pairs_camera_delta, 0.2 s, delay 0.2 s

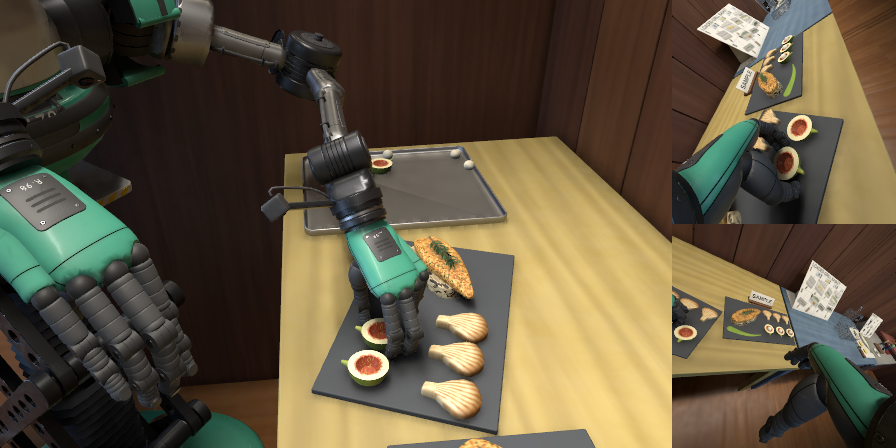R -158 84 413, 4 86 51, 85 24 -47, 96, tips 15 -12 123, 21 106 124, 4 106 125, -13 107 122, -28 104 102. L 56 135 700, 5 86 51, -53 -42 74, 53, tips 15 -12 125, 24 -80 125, 6 -80 125, -10 -40 61, -21 -39 55. Base. Camera 504, -4 -86 -51

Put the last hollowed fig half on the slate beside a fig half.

R: position x=+0 y=+0 z=+0 | L: position x=+0 y=-32 z=-8 rotation rx=+0.1 ry=+0.6 rz=+0.4 grip=+1 thumb thumb_x=+0 thumb_y=+0 thumb_z=+0 index index_x=+0 index_y=-1 index_z=+0 middle middle_x=+0 middle_y=-1 middle_z=+0 ring ring_x=+0 ring_y=+0 ring_z=+3 little little_x=+0 little_y=+0 little_z=+3
